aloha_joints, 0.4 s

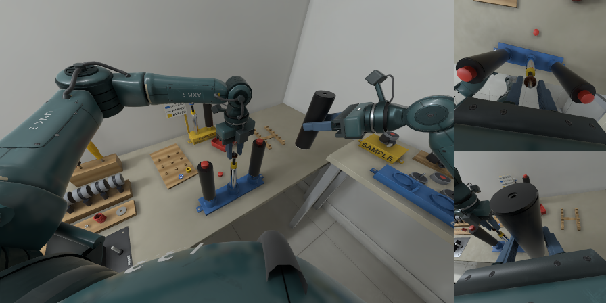R joints 52 45 -35 106 83 -62 -14, 542 -122 357, 46 73 -51, 84 -54 0, 49. L joints 98 28 -99 94 -83 84 -69, 475 95 243, 0 0 -100, 72 -70 0, 30. Torso joints 379. Base. Head 15 43. Camera 109 21 602, 70 19 -69, 26 -97 0
[1.704, 0.487, -1.727, 1.636, -1.456, 1.474, -1.209, 0.27, 0.916, 0.782, -0.618, 1.854, 1.454, -1.084, -0.240, 0.44, 0.379, 0.000, 0.000, 0.000, 0.263, 0.758]

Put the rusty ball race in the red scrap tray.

[1.706, 0.488, -1.726, 1.637, -1.455, 1.477, -1.208, 0.00, 0.915, 0.783, -0.616, 1.856, 1.455, -1.083, -0.240, 0.35, 0.379, 0.000, 0.000, 0.000, 0.261, 0.757]
